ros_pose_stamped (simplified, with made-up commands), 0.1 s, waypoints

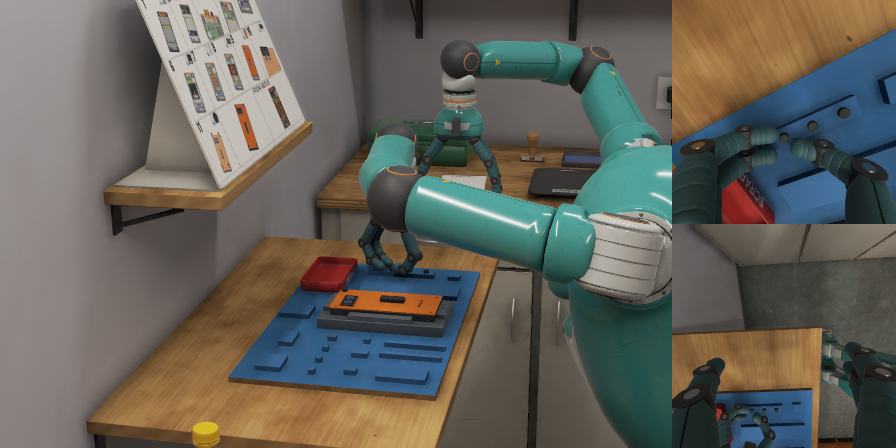R 378 -335 1030, 1 -1 -100, -100 0 -1, 126, tips 0 -75 146, 12 74 147, -12 74 147. L 469 -145 917, 5 -3 -100, -87 49 -6, 11, tips 0 15 130, 12 -14 131, -12 -13 130. Base. Camera 89 1681 1602, 24 -92 -30, -97 -25 -2
right_pose: {position: {x: 0.3776, y: -0.3351, z: 1.0302}, orientation: {x: 0.709, y: -0.706, z: 0.005, w: 0.001}}
right_gripper: {position: 0.1261}
right_thumb: {thumb_x: 0.0000, thumb_y: -0.0749, thumb_z: 0.1456}
right_index: {index_x: 0.0115, index_y: 0.0737, index_z: 0.1467}
right_middle: {middle_x: -0.0115, middle_y: 0.0737, middle_z: 0.1467}
left_pose: {position: {x: 0.4689, y: -0.1452, z: 0.9174}, orientation: {x: -0.502, y: 0.864, z: -0.024, w: 0.016}}
left_gripper: {position: 0.0110}
left_thumb: {thumb_x: 0.0000, thumb_y: 0.0146, thumb_z: 0.1296}
left_index: {index_x: 0.0115, index_y: -0.0138, index_z: 0.1309}
left_middle: {middle_x: -0.0115, middle_y: -0.0133, middle_z: 0.1304}
base: {forward: 0.0000, left: 0.0000, turn_left: 0.000}

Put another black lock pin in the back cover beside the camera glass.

right_index: {index_x: 0.0115, index_y: 0.0736, index_z: 0.1468}
right_middle: {middle_x: -0.0115, middle_y: 0.0736, middle_z: 0.1468}
left_pose: {position: {x: 0.4698, y: -0.1446, z: 0.9173}, orientation: {x: -0.502, y: 0.865, z: -0.023, w: 0.013}}
left_gripper: {position: 0.0043}
left_thumb: {thumb_x: 0.0000, thumb_y: 0.0096, thumb_z: 0.1296}
left_index: {index_x: 0.0115, index_y: -0.0088, index_z: 0.1309}
left_middle: {middle_x: -0.0115, middle_y: -0.0083, middle_z: 0.1304}
base: {forward: -0.0006, left: 0.0001, turn_left: 0.000}
